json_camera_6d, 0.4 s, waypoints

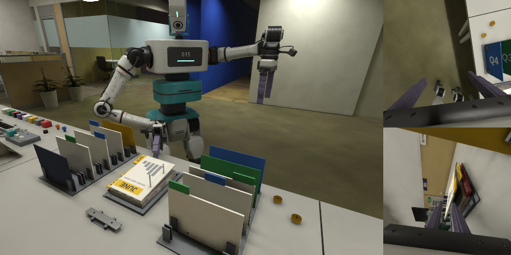R -159 117 877, 7 47 -88, -3 88 47, 27. L 324 -132 894, -1 93 38, -53 31 -79, 128. Base. Camera 512, 1 -93 -38
{"right": {"position": [-0.159, 0.117, 0.877], "rotation": [-0.997, 0.007, -0.072, -0.028, 0.884, 0.467], "gripper": 0.027}, "left": {"position": [0.324, -0.132, 0.894], "rotation": [0.849, 0.208, -0.485, -0.528, 0.314, -0.789], "gripper": 0.128}, "base": [0.000, 0.000, 0.000]}

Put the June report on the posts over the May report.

{"right": {"position": [-0.142, 0.054, 0.850], "rotation": [-0.944, -0.089, -0.317, -0.210, 0.904, 0.372], "gripper": 0.027}, "left": {"position": [0.324, -0.131, 0.894], "rotation": [0.844, 0.212, -0.492, -0.535, 0.308, -0.786], "gripper": 0.128}, "base": [0.000, 0.000, 0.000]}
